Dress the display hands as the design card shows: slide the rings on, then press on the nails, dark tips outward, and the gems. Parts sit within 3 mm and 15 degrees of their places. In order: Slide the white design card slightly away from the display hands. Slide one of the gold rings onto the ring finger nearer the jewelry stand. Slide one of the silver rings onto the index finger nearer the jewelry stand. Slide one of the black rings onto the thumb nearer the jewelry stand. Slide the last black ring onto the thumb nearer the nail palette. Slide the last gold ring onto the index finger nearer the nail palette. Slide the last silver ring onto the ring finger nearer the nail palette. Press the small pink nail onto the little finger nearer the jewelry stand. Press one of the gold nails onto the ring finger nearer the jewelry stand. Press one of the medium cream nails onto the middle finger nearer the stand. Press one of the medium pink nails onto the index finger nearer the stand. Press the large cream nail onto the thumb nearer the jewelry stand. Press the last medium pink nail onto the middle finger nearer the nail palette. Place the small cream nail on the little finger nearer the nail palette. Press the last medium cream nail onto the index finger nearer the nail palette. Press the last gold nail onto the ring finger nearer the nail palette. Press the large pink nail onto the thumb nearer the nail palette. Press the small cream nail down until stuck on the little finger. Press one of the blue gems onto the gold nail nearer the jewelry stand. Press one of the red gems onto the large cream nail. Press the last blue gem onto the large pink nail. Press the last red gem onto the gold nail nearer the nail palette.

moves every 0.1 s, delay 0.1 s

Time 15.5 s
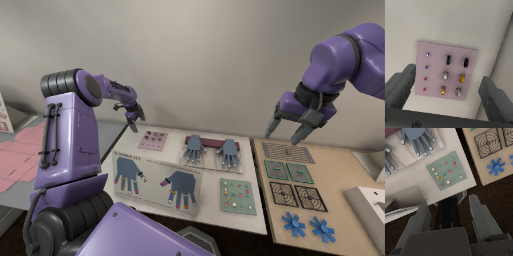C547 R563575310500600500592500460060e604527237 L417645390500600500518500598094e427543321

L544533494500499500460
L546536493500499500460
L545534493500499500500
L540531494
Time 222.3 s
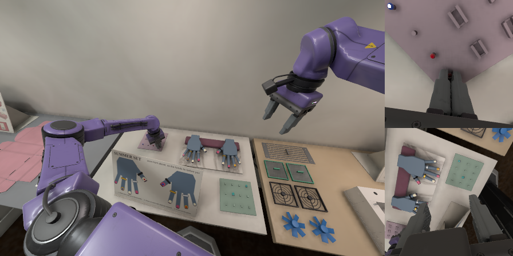C547 R565575323500600499537500407060e597527246 L444674371499600499583501555006e397579314

L506470498
L521462495
L539458491
L558465487e518491515
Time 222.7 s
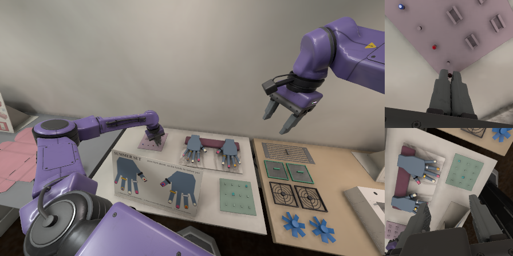C547 R565574323500600499537499407060e597527246 L446664371499600500583501555006e396576313

L569478484e527494521
L575492482
L577498482
L577500482500500499500
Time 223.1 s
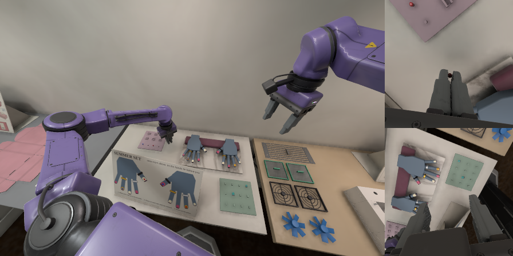C547 R565574323500600499537500407060e597527246 L467655366499600499583501555006e404573319

L577500482e554498524
L576500482e555501520
L576501482
L571502483
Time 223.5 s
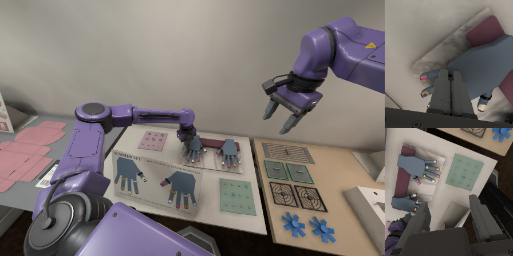C547 R565574323500600499537499407060e597527246 L494655360499600499583501555006e422572328

L564504485
L546507489e541507504
L529509493
L513507497
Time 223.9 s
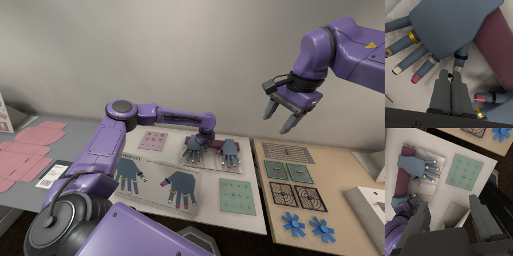C547 R565575323500600499537500407060e597527246 L517656354499600499583501555006e441572331

hold
hold
hold
L500500500
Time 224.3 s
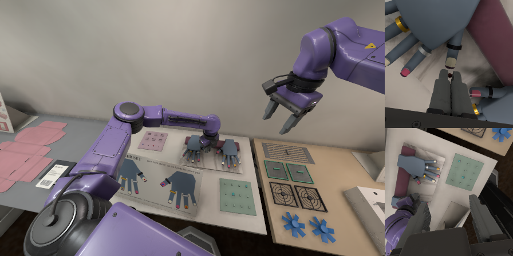C547 R565575323500600499537499407060e597527246 L520658353500600499583501555006e445574331

L500501501
L498503503
L497505505500501500500
L496506505
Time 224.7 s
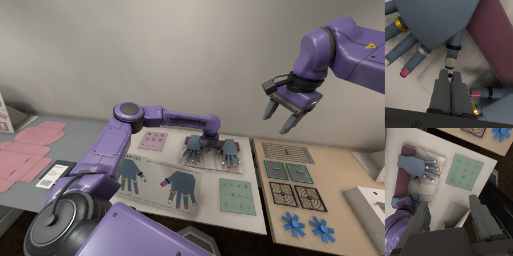C547 R565575323500600499537500407060e597527246 L520658354500600499583501555006e445575331

L496507505
L497508504
L498508502
L500506501
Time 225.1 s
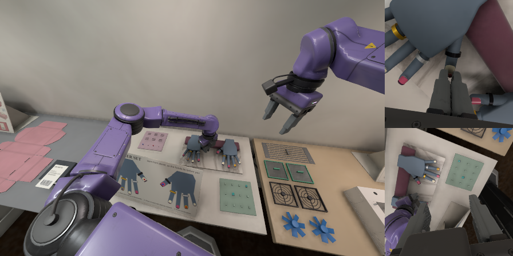C547 R565575323500600499537500407060e597527246 L519661356500600499584501555006e444576331

L500504500
hold
hold
L500501500500500500510
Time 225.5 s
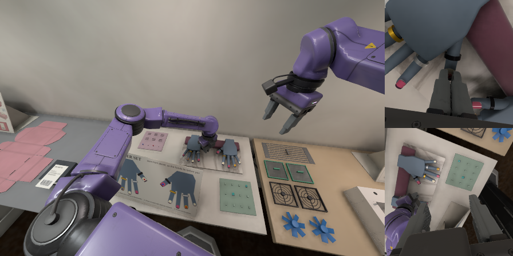C547 R565575323500600499537500407060e597527246 L519662356500600500584501554006e445577331

L500501500500500500507
hold
hold
hold
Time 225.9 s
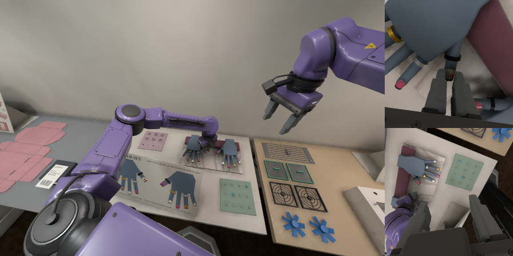C547 R565575323500600499537499407060e597527246 L519663356500600500584501554013e445577331

L500496500
L500492500
L499491501
L498494502
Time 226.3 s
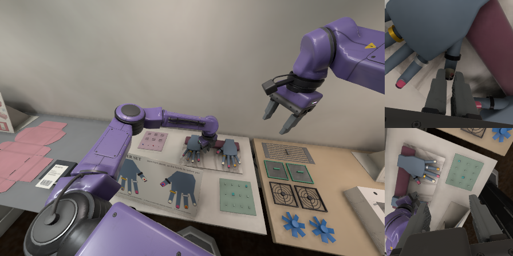C547 R565575323500600499537500407060e597527246 L519661356500600500584500554013e445576331

hold
L499500501501500500487
L500501500
L500502500
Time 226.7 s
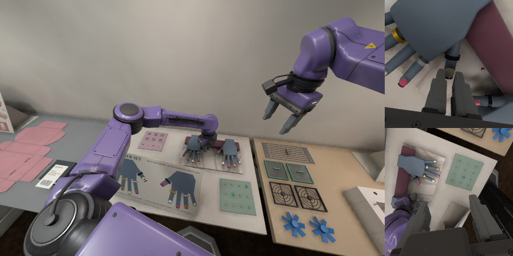C547 R565575323500600499537500407060e597527246 L518660356500600500584500554008e444575331

L500503500
L500504500
L500506500
L500507500
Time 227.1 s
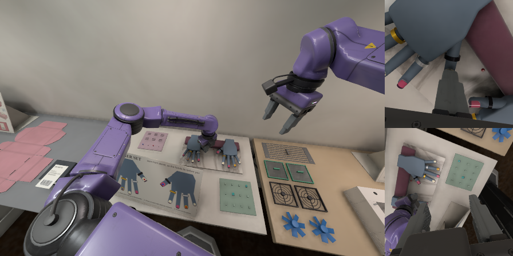C547 R565575323500600499537500407060e597527246 L518661356500600501584500554000e444576331

hold
hold
hold
hold
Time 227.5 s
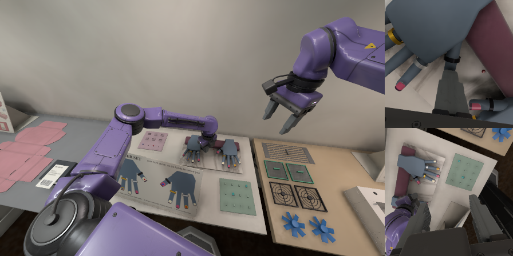C547 R565575323500600500537500407060e597527246 L518662357500600501584500554000e445576332

hold
L500496500
L500491500
L502487500499505500500e498497500
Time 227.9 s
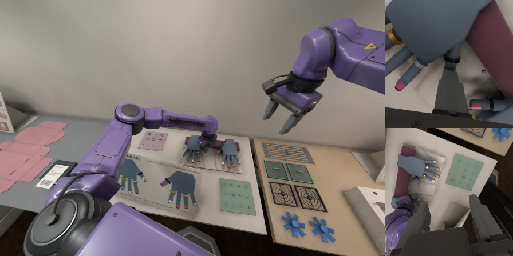C547 R565575323500600499537500407060e597527246 L518662357500600501584500554000e445576332

L506488500500512500500e501500500
L514491500500524500500e509504501
L522494501500535500514e517508499
L526497501500543500500e523509499
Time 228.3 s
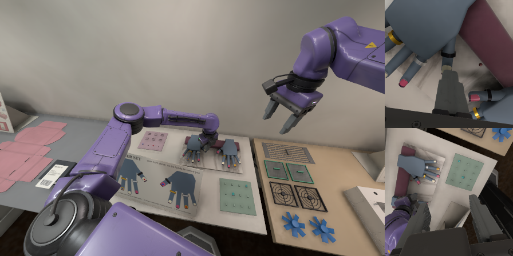C547 R565574323500600499537500407060e597527246 L520658357500600501590500544000e445575331

L526498502500544500500e521513498
L520499501500535500500e517510498
L513500501500525500500e511506498
L506500500e506501499
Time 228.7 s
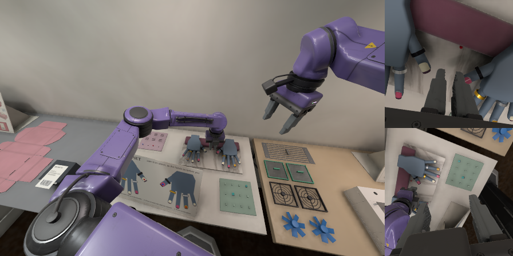C547 R565575323500600499537500407060e597527246 L528657357500600500600500496014e452579331

Le503502500
L501500500500501500500
L500500500
hold
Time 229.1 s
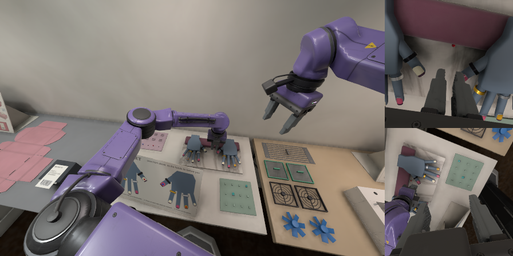C547 R565574323500600499537500407060e597527246 L530657357500600500599500485014e454580331

L500500501
L502501508
L504504516
L504509518
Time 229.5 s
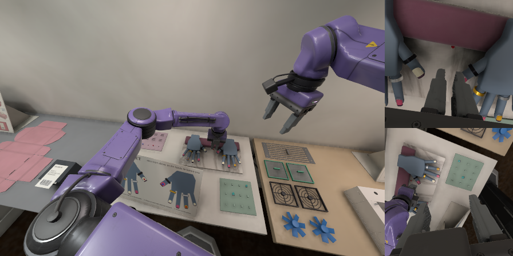C547 R565574323500600500537500407060e597527246 L531657359500600500599500485014e454580331

L503515513
L501523507
L501530502
L500531501
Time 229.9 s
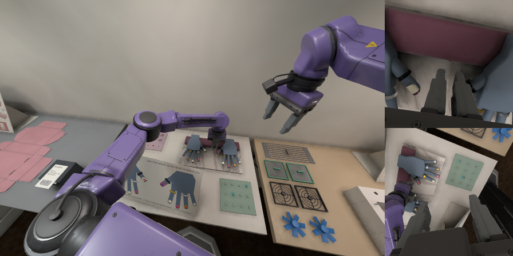C547 R565574323500600499537500407060e597527246 L532663363499600500599501485014e458583330

L500529500
L500521501
L500514501
hold
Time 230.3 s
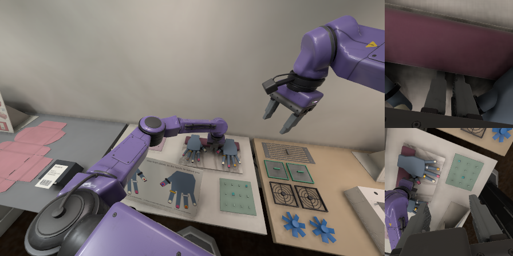C547 R565574323500600499537500407060e597527246 L532672363499600500599501485014e461588328

L500502501
hold
L500501500500500499492
hold
L500500500
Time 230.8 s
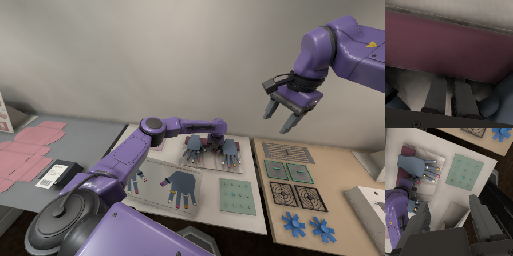C547 R565574323500600499537500407060e597527246 L532673364500600500599500485006e462589328

hold
L500500500500500500497
L500500500500500501505
hold
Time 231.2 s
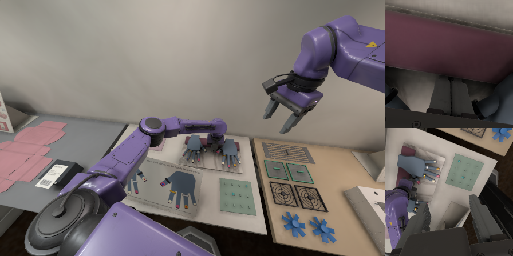C547 R565574323500600499537500407060e597527246 L532673364500600500599500485006e461589328

hold
hold
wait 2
L500493499e495500500
L500485498
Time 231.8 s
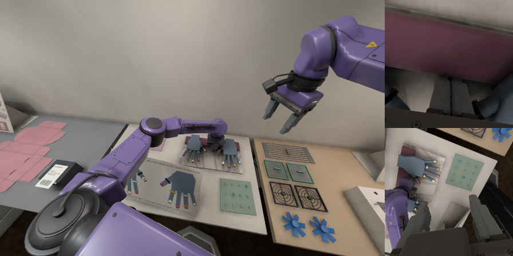C547 R565574323500600499537500407060e597527246 L532673364500600500599500485006e462589328

L499472497
L498464497500499500500
L497466498500495500500
L496474497500489500500
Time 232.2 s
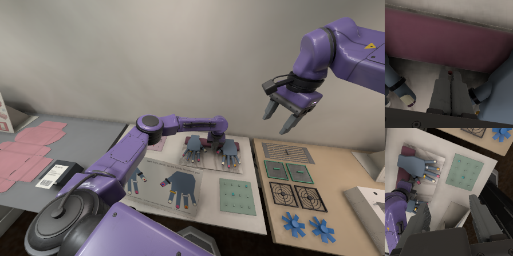C547 R565575323500600499537500407060e597527246 L532666363500600500599500485006e459586329

L490481492500476500500
L482483485500465500500e476483505
L475488480499457500500
L473494477499456499500
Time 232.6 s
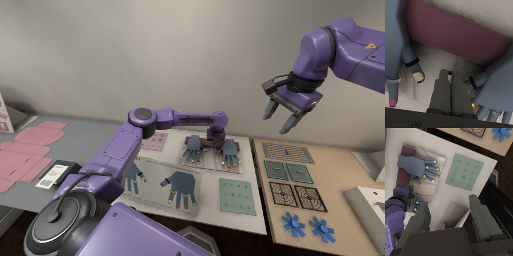C547 R565575323500600499537500407060e597527246 L528658360500600501600500508006e453579331

L478501481499464500500
L485504487500475500500
L493504494499487500500
hold
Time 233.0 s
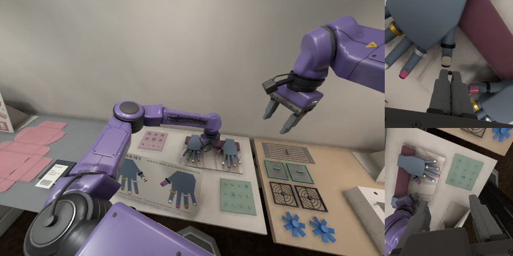C547 R565574323500600500537500407060e597527246 L521656354500600501586499550006e445573332

hold
hold
hold
L499503501
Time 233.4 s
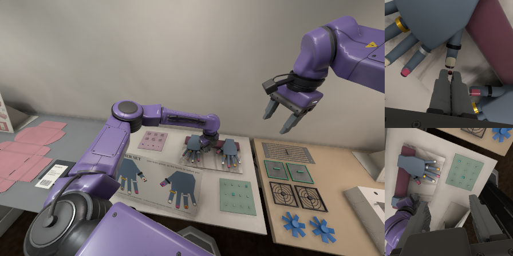C547 R565574323500600499537500407060e597527246 L520657353501600500584499555006e444573331

L498505503
L497508504
L497508504
L498509502e499507501
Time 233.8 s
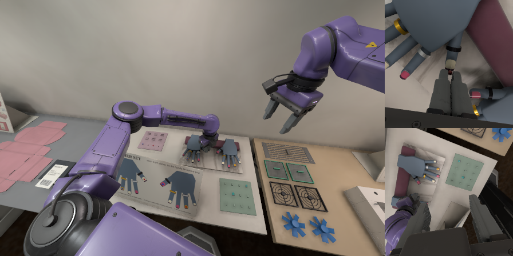C547 R565574323500600499537500407060e597527246 L520658354501600500584499554006e444574331

L499508501e500507500
L500506500e500505500
L500504500e501503500
hold
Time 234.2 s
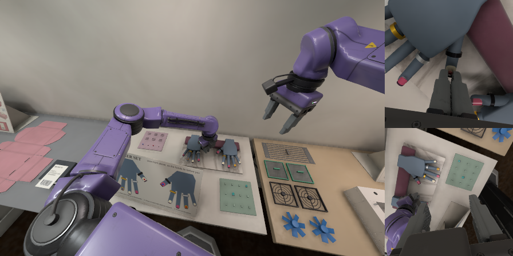C547 R565574323500600499537500407060e597527246 L519661355501600500584499555006e444576331

hold
hold
L500500500500499500510
L500500500500499500507
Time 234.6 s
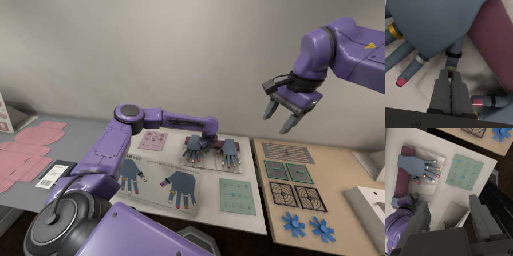C547 R565575323500600499537500407060e597527246 L519662355501600500584499555006e444577331

hold
hold
L500499500
L500496500
L499493500
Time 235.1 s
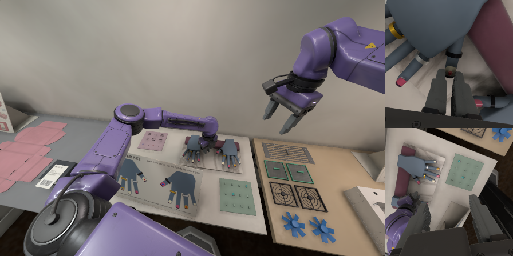C547 R565575323500600499537500407060e597527246 L519662355501600500583499555013e444576331

L498493502
L497495505
L497498505
hold
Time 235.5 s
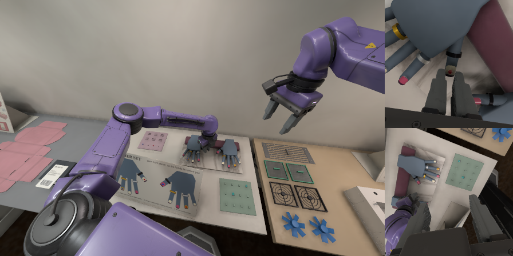C547 R565575323500600499537500407060e597527246 L519660356501600500583499555013e443575331

hold
hold
L500500500500500500487
L500501500
